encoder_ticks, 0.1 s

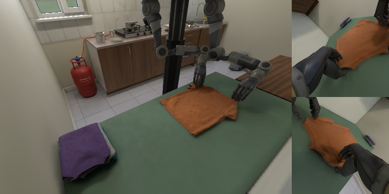R joints -48 30 -47 66 -25 -97 100, 322 169 831, 17 -3 -98, 96 -20 17, 39, tips 15 20 124, 21 74 125, 4 74 125, -13 74 121, -28 76 110. L joints 45 24 1 60 58 -91 -98, 473 353 833, 24 -28 -93, -60 71 -37, 39, tips 15 -20 125, 21 -74 125, 4 -74 126, -13 -75 122, -28 -76 109. Torso joints 658. Base. Camera 1181 -131 1354, -79 -9 -61, -10 99 -2
1498,2386,1512,2799,1765,944,3189,39,15,20,124,21,74,125,4,74,125,-13,74,121,-28,76,110,2561,2326,2055,2726,2707,1011,932,39,15,-20,125,21,-74,125,4,-74,126,-13,-75,122,-28,-76,109,658,0,0,2048

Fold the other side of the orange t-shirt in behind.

1501,2393,1520,2835,1776,916,3164,44,15,17,124,21,77,125,4,77,125,-13,77,121,-28,79,110,2561,2327,2049,2772,2688,990,976,44,15,-17,125,21,-77,125,4,-77,126,-13,-77,122,-28,-79,109,658,0,0,2048
